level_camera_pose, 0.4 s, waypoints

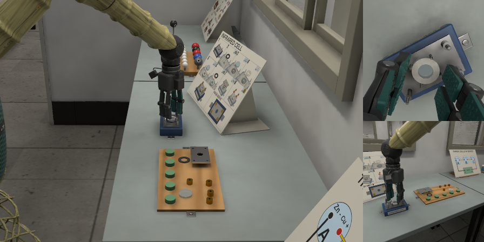R -25 653 1462, 1 100 1, 68 -1 73, 43. Camera 728, 1 43 90, 100 -2 0
R494663615501600501568499573043

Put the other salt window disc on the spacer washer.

R498659577501600501571499570043
